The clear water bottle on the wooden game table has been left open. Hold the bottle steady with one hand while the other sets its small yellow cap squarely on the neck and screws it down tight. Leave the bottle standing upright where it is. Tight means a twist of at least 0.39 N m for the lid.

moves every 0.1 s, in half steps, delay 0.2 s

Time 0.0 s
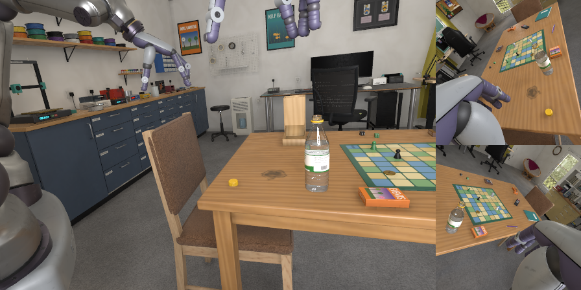C517 R513490341500600500596500529106t516488636i528615637m505616638r482616634 L463506438501600500404501473106t517512636i528385637m505384638r482384634

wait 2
Rr501490502
Rr504459498
Rr506431479
Rr505432459
Rr503459464
Rr501483474
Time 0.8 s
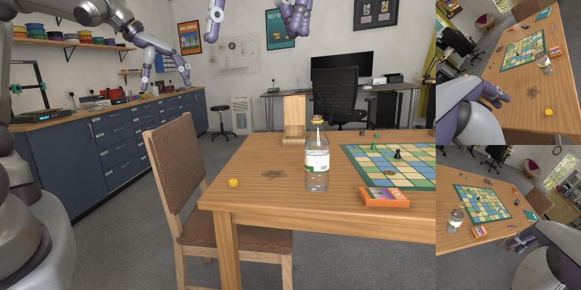C517 R513490341500600500596500528106t516488636i528615637m505616638r487560625 L463506438501600500404501473106t517512636i528385637m506384638r482384634

Rr500495488
Rr500497492
R507504509500498502500t500506501i499494501m500494500
R515512524500496502500t500511501i499489501m500488500
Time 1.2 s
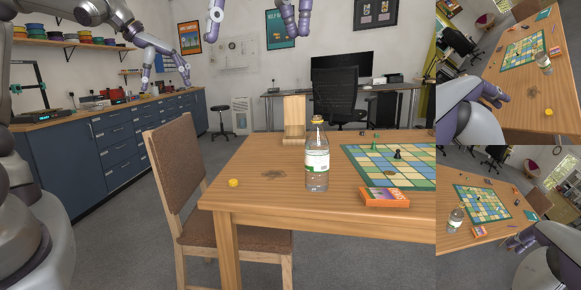C517 R513490341500600500596500528106t516488636i528615637m506616638r489532591 L463506438501600500404501473106t517512636i528385637m505384638r482384634

R529522544500494504500t500512501i499488500m500488500
R541528563499492506500t500512500i499490499m500488500
R547536576499490508500t500511500i499490500m500488500
R547536574501490506500t500511500i499488500m500488500
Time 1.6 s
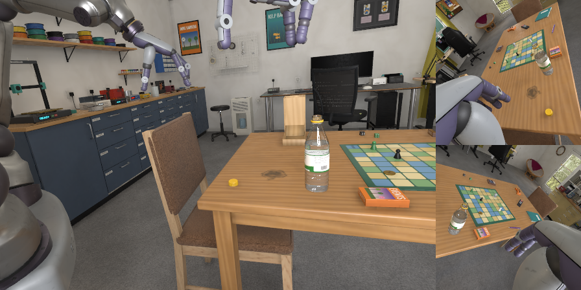C517 R518493348497600500595503532088t517499637i527603638m506604638r489531588 L463506438501600500404501473106t517512636i528385637m505384638r482384634

R550538573503492506500t500512500i499488500m500488500
R549538575503492504500t500505500i500495500m500498500
R549538578504492502500t500509500i500497500m500495499r500499498
R547538576504492502500t500500499i500497500m500497500r500500501
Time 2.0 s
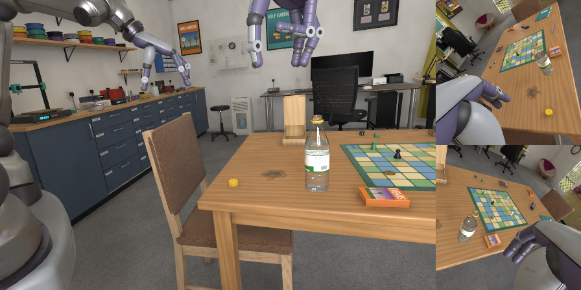C517 R528502365492600500592508538060t517513637i526589638m506589638r489531588 L463506438501600500404501473106t517512636i528385637m506384638r482384634

R548538572506494503500t500503500i500496500m500495500r500500501
R548538572506494501500t500507499i500495499m500496499r500500499
R547540574506494499500t501521497i499490499m500491498r500499495
R547540574508494499500t500502500i500498500m500498500r500500499
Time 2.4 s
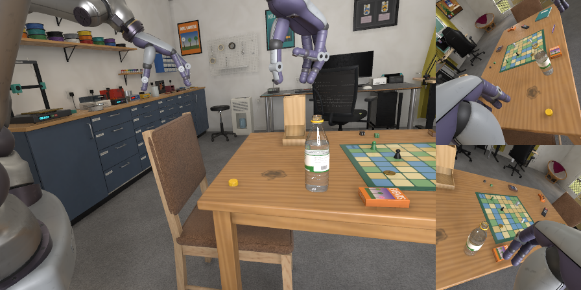C517 R538510382489599503590509544053t517517637i526586638m506586638r489531588 L463506438501600500404501473106t517512636i528385637m505384638r482384634

R548540572510496499500t500494501i500503501m500502501r500500502
R546540570510496497500r500501503
R542540568510496497500i500503500
R537536559510498497500
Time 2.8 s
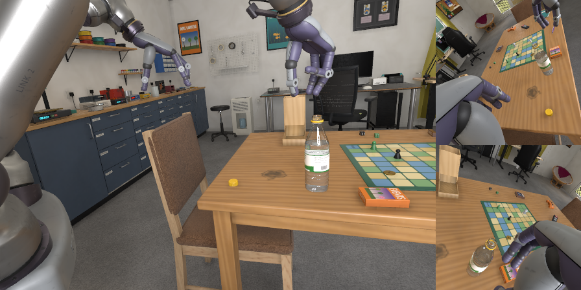C517 R549519398489599508588506548045t517521637i525583638m506583637r489530587 L463506438501600500404501473106t517512636i528385637m505384638r482384634

R531528546508498497500
R520518531504498497500
R512512518504500498500
hold
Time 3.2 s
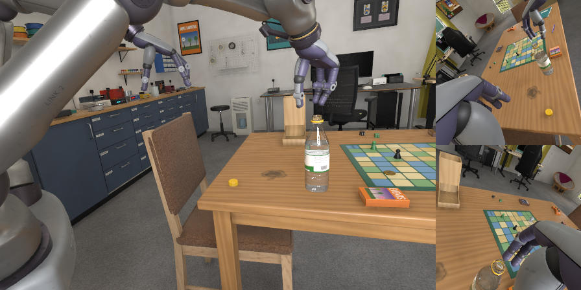C517 R556526410491599514587501550050t517519637i526585638m505584638r489531588 L463506438501600500404501473106t517512636i528385637m505384638r482384634

hold
hold
R507504505t500503500i500497500m500497500
R513510510t500506500i500498500m500498500r500500499
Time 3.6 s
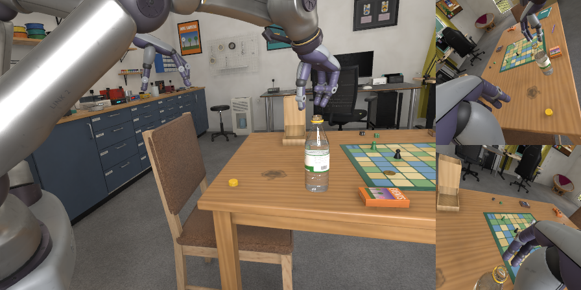C517 R557527412491598515587500550050t517519637i526585638m505584638r489531588 L463506438501600500404501473106t517512636i528385637m506384638r482384634

R517520512t500502500r500499500
R517526512t500504500i500498500m500498500
R511530509t500499500i500499500m500499500r500500501
R507526505
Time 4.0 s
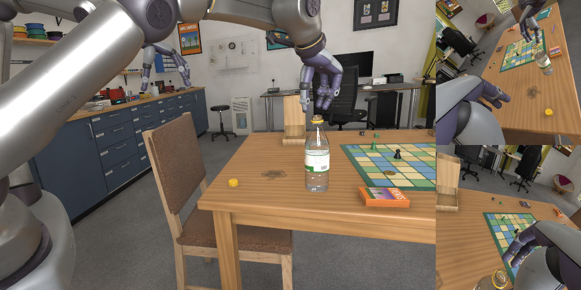C517 R560531414491598515587500550043t517523637i525583638m505582638r489530588 L463506438501600500404501473106t517512636i528385637m505384638r482384634

R504520502
R502514500
hold
R500502500
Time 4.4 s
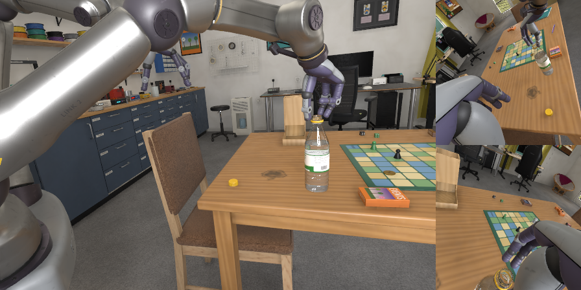C517 R561535415491598515587500550043t517522637i525582638m506581638r489531589 L463506438501600500404501473106t517512636i528385637m505384638r482384634

hold
Rt500505500i500495500m500495500
hold
Rt500505500i500495500m500495500
Rt500504500i500495500m500495500
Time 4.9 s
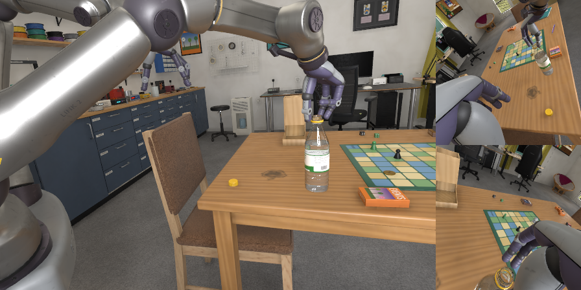C517 R561536415491598515587500550039t517524637i525579638m506579638r489531589 L463506438501600500404501473106t517512636i528385637m505384638r482384634

Rt500504500i500495500m500495500
Rt500504500i500495500m500495500
Rt500505500i500495500m500495500
Rt499505500i500495500m500500501
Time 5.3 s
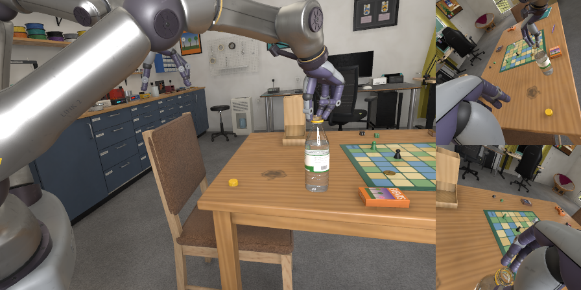C517 R561536415491598515587500550027t517529637i524573638m505573638r489531589 L463506438501600500404501473106t517512636i528385637m506384638r482384634

Rt499505500i500495500m500501500
Rt500501500i500499500m500499500
Rt501507498i500496499m500495498r500500498
Rt502512496i499494497m500492497r500498495
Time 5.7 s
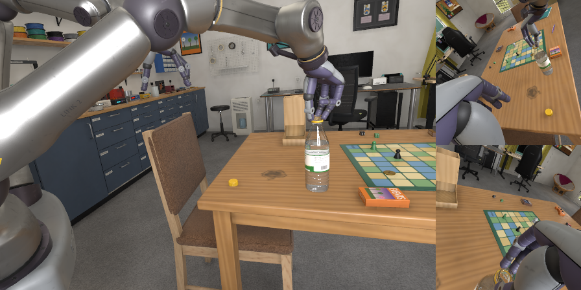C517 R561535415491598515587500550021t516533637i524569638m506572638r489531589 L463506438501600500404501473106t517512636i528385637m506384638r482384634

Rt501513496i499493498
Rt501513496i499492498m500492498r500499495
Rr500499495
Rr500499495
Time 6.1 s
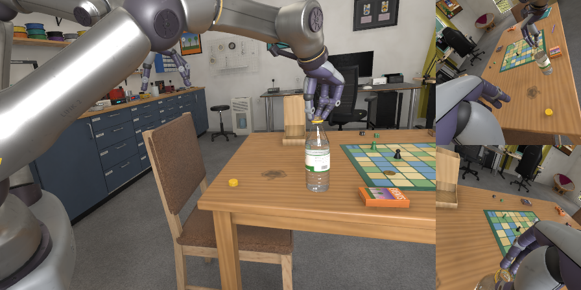C517 R561536415491598515587500550018t517535637i524569638m506570638r489529584 L463506438501600500404501473106t517512636i528385637m505384638r482384634

Rm500493497r500499495
R498498500r500499495
R494492499t501514496r500499495
R484486502r500499495
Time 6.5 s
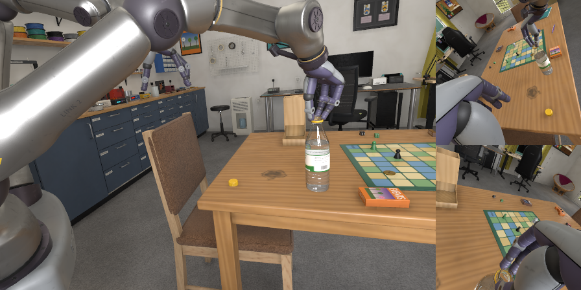C517 R561536415491598515587500550018t517534637i524568638m506569638r489528578 L463506438501600500404501473106t517512636i528385637m505384638r482384634

R465482504r500500496
R455490503t501517495i499492497m500492497r500501497
R458500501t502518494i499491496r500501498
R469508502t502519494m500491496
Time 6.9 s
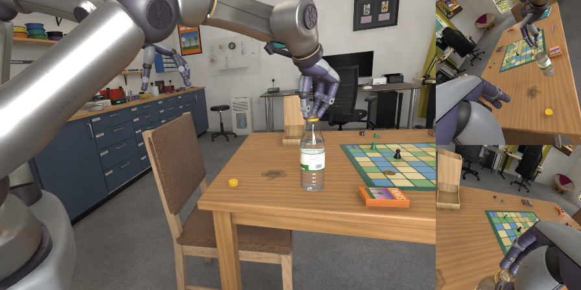C517 R556534415491598515587500550018t517534637i524568638m506569638r489527572 L463506438501600500404501473106t517512636i528385637m505384638r482384634

R484508500r500500499
R496508500t501518494i499490497
hold
hold
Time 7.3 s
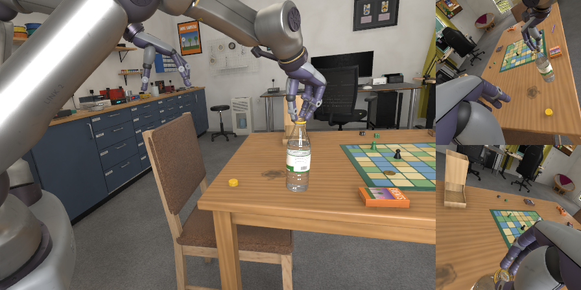C517 R550535416491598515587500550017t517535637i524568637m505569638r489528571 L463506438501600500404501473106t517512636i528385637m505384638r482384634

hold
R500504500t500509498i500495499m500495498
Rt499500500i500500499m500501500
Rt500499500i500501500
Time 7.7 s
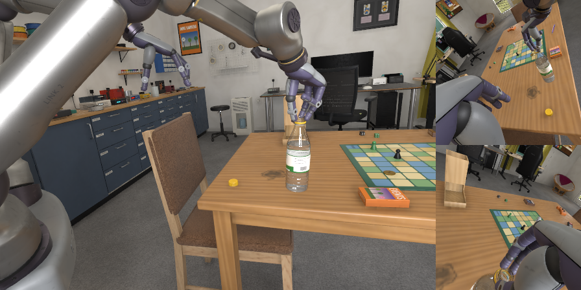C517 R551535416491598515587500550017t517535636i524568638m506569638r489528570 L463506438501600500404501473106t517512636i528385637m505384638r482384634

Rt500499500i500502500m500502500
Rt500498500i500502500m500502500
Rt500498500i500503500m500503500
Rt500491500i501508500m500508500r500500507
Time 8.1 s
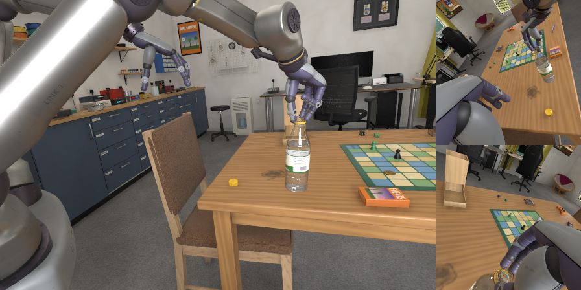C517 R551536416491598515587500550022t517532637i524570638m505571638r489528570 L463506438501600500404501473106t517512636i528385637m506384638r482384634

Rt500490500i501509500m500509500r500501510
Rt500493500r500501510
Rr500502510
Rr500502508
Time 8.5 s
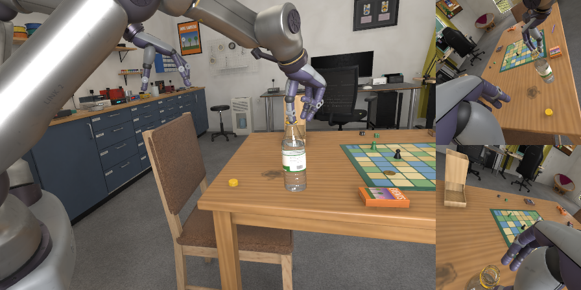C517 R551536416491598515587500550039t517524637i525579638m505579638r489528578 L463506438501600500404501473106t517512636i528385637m506384638r482384634

hold
R500494500t500496500i500504500m500504499r500501503
R500488500
R500480500m500503500
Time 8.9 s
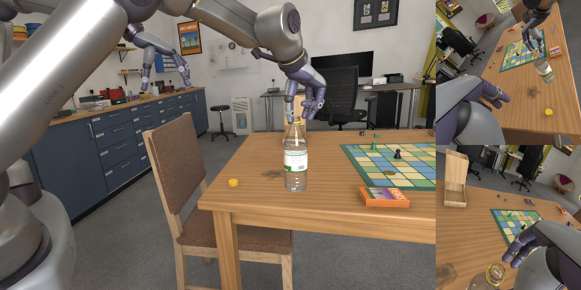C517 R551536416491598515587500550042t517522637i525581638m506581638r489530587 L463506438501600500404501473106t517512636i528385637m505384638r482384634

R500476500
R494476501500496498500
R485484504500490498500
R471486511500482498500
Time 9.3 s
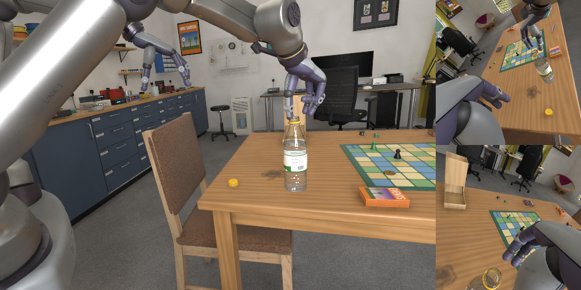C517 R550532415491598515586500550049t517519637i526584638m505585638r489531588 L463506438501600500404501473106t517512636i528385637m505384638r482384634

R454486515500474496500
R443488517501468494500
R439494519500468496500
R437500521500468498500
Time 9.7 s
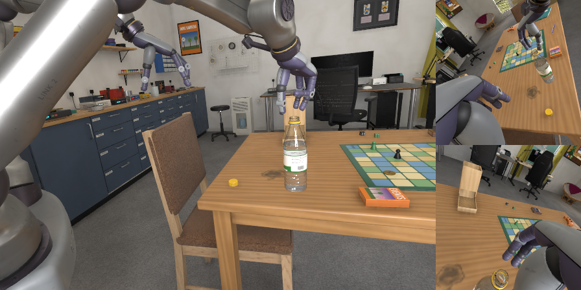C517 R543528418492599514577497563050t517519637i526584638m506585638r489531588 L463506438501600500404501473106t517512636i528385637m506384638r482384634

R435506520500466498500
R435516520500466498500
R433524522500468498500
R435540520498468498500
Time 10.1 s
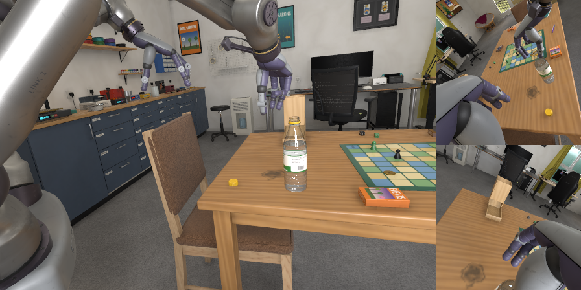C517 R529529422491599512559495581050t517519637i526584638m506585638r489531588 L463506438501600500404501473106t517512636i528385637m505384638r482384634

R437554519498466500500
R443566519498468502500
R451578518498472504500
R462586514497478506500
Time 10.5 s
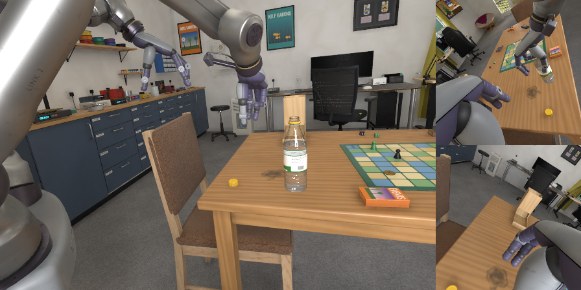C517 R514539426490599509537496593050t517519637i526584638m505585638r489531588 L463506438501600500404501473106t517512636i528385637m505384638r482384634

R473594509497480506500
R481588506497484506500
R490584503497490506500
R496566502500494504500
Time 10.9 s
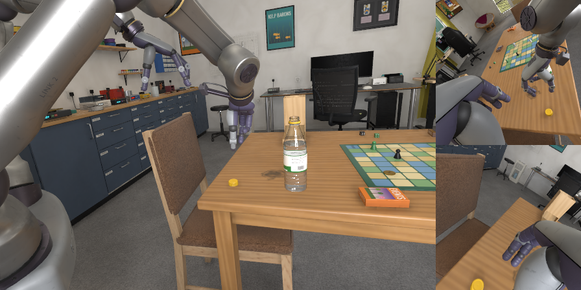C517 R506558429486599504521499598050t517519637i526584638m505585638r489531588 L463506438501600500404501473106t517512636i528385637m506384638r482384634

R500546500500496502500
R500524500
R500510502
hold
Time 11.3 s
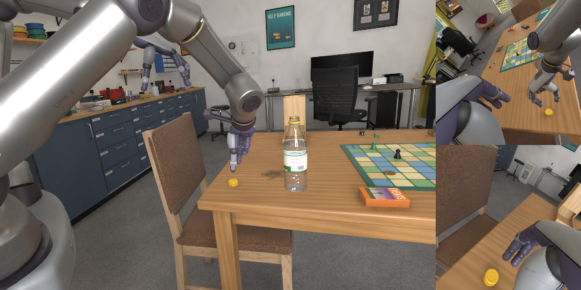C517 R505571429483599503516500599050t517519637i526584638m505585638r489531588 L463506438501600500404501473106t517512636i528385637m506384638r482384634

hold
hold
R497512508
R494524515
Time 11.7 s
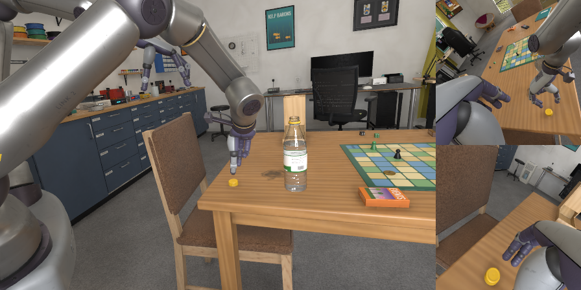C517 R505571429483599503516500599050t517519637i526584638m506585638r489531588 L463506438501600500404501473106t517512636i528385637m506384638r482384634

R491538521
R493544521
R494546517
R495538511
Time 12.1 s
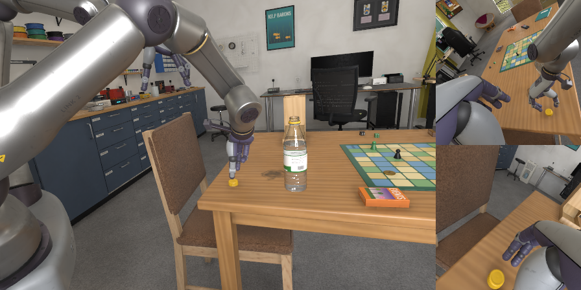C517 R504579433483599503516500599050t517519637i526584638m505585638r489531588 L463506438501600500404501473106t517512636i528385637m506384638r482384634

R497528506
R500514502
R502506500
hold
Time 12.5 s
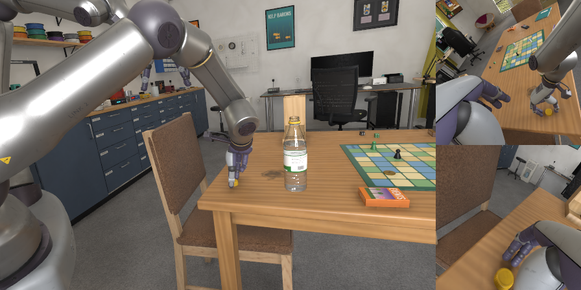C517 R503585435483599503516500599049t517519637i526584638m505585638r489531588 L463506438501600500404501473106t517512636i528385637m505384638r482384634

R500502500
hold
Rt500502500i500498500m500498500
R500504500t500505500i500499500
R500506500t500510499i500496500m500496499r500499496
Rt501514497i500494499m500493498r500498495
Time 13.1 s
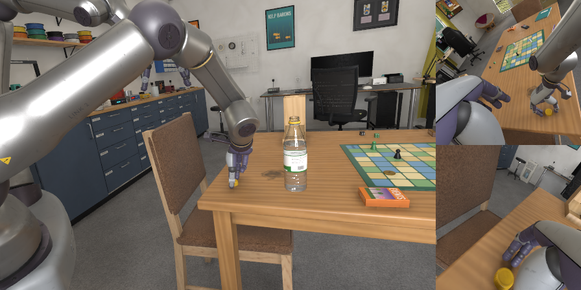C517 R503585435484599503516500599047t517521637i525583638m506584638r489531588 L463506438501600500404501473106t517512636i528385637m506384638r482384634

Rt500497500i500499500m500499500r500500501
Rm500501501
Ri500503501m500503502
Rt499498501i500500501m500501502
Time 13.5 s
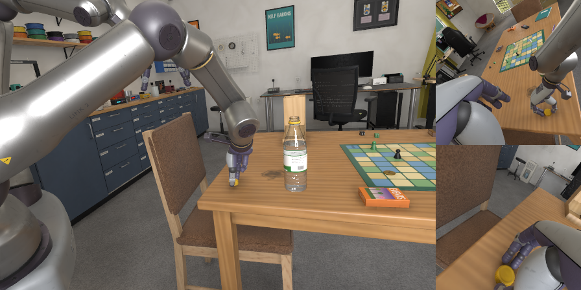C517 R503586435484599503516500599040t517524636i525581637m505580636r489530587 L463506438501600500404501473106t517512636i528385637m505384638r482384634

R500502502i500499500
R501502506t500503500i500497500m500499501
R501502506t500506500i499494500m500496501
Rt500506500m500496501
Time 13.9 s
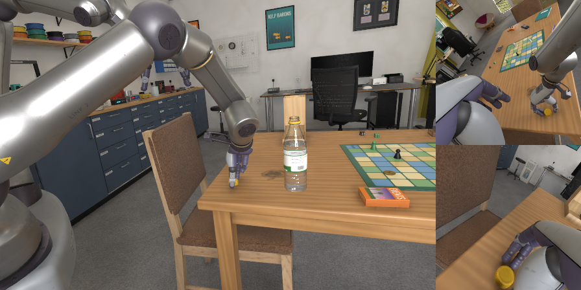C517 R503585436484599503516500599041t516522637i525580638m505578637r489530588 L463506438501600500404501473106t517512636i528385637m506384638r482384634

Rt500505500i499494500m500496501
Rt500505500i499494500m500495500
Rt500505500i499494500m500494500
Rt500501500i500499500m500494500
